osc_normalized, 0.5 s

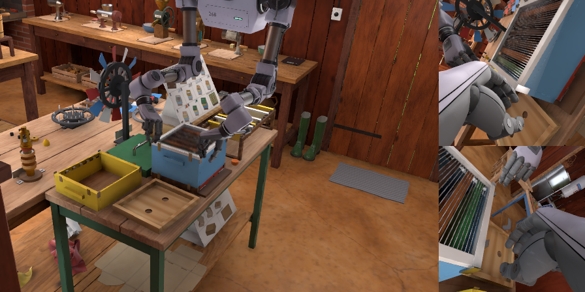R 481 -97 211, 32 5 -95, 30 94 15, 24, tips 15 27 124, 22 67 125, 5 66 125, -11 40 66, -27 37 60. L 468 156 203, 27 -11 -96, 30 95 -3, 24, tips 15 -27 124, 22 -66 125, 5 -66 125, -11 -40 66, -27 -38 60. Base. Camera 1695 783 962, -80 -38 -46, -46 88 8

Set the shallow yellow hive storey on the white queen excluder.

[0.010, 0.001, -0.058, 0.000, 0.000, 0.000, 0.50, 0.000, 0.000, 0.000, 0.000, 0.000, 0.000, 0.000, 0.000, 0.000, 0.000, 0.000, 0.000, 0.000, 0.000, 0.000, 0.007, 0.001, -0.061, 0.003, 0.001, -0.009, 0.50, 0.000, 0.000, 0.000, 0.000, 0.000, 0.000, 0.000, 0.000, 0.000, 0.000, 0.000, 0.000, 0.000, 0.000, 0.000, 0.000, 0.000, 0.000]
